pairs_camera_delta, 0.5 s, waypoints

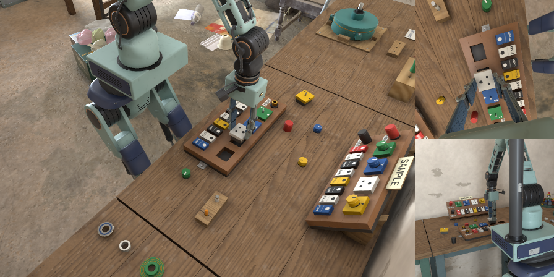R 98 -32 972, -1 67 74, -79 -45 40, 45. Base. Camera 777, 2 -68 -74

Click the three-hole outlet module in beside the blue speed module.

position x=-2 y=+12 z=+12 rotation rx=+0.0 ry=-0.4 rz=-0.4 grip=-11 | base forward=+0 left=+0 turn_left=+0.0
